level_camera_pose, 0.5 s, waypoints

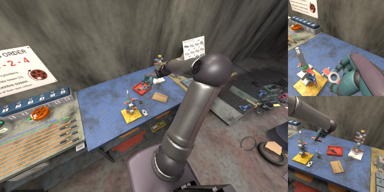R 7 523 555, -35 87 -34, -70 0 71, 13, tips 14 26 124, 17 64 125, 7 45 63, -10 42 56, -22 41 51. Base. Head -19 48. Camera 1639, 0 75 66, 100 0 0
R502631389465587466430500571013t500500500i500500500m500500500r500500500l500500500 B500500500 E500500

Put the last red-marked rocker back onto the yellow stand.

R487613379467587462424499565000t503522493i502479492r500501499l500501500
